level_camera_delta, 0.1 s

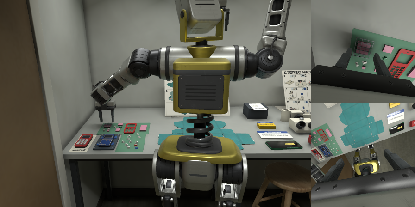R 257 34 1181, 0 100 0, 99 0 -17, 110. L -306 545 1382, 1 100 0, 100 -1 -4, 58. Base. Camera 589, -1 31 95, 100 3 0

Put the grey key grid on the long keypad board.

R500500500500500500500 L500509503501500500500
